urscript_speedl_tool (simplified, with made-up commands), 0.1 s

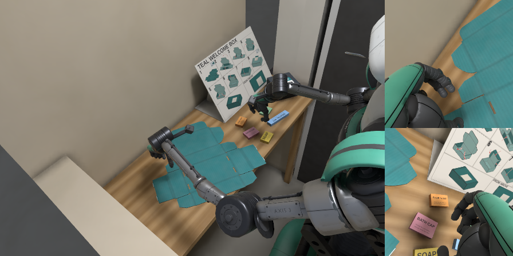R 171 792 828, 4 100 -9, -46 10 88, 27, tips 16 17 111, 16 74 107, 7 44 74, -10 40 65, -21 39 59. L -194 808 654, 6 99 -10, 43 -12 -90, 42, tips 15 -19 124, 24 -76 125, 6 -76 125, -10 -40 66, -21 -39 59. Base. Camera 910, -9 70 71, 99 13 0

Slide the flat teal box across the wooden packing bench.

right: speedl(in_tool([0.172, -0.074, 0.118, 0.11, 0.00, 0.40]), a=5)
right: rq_move(179)
right: set_thumb([0.000, 0.000, 0.000])
right: set_index([0.000, 0.000, 0.000])
right: set_middle([0.000, 0.000, 0.000])
right: set_ring([0.000, 0.000, 0.000])
right: set_little([0.000, 0.000, 0.000])
left: speedl(in_tool([-0.043, -0.007, 0.024, -0.01, -0.06, 0.11]), a=5)
left: rq_move(138)
left: set_thumb([0.000, 0.000, 0.000])
left: set_index([0.000, 0.000, 0.000])
left: set_middle([0.000, 0.000, 0.000])
left: set_ring([0.000, 0.000, 0.000])
left: set_little([0.000, 0.000, 0.000])
set_base([0.000, 0.000, 0.00])
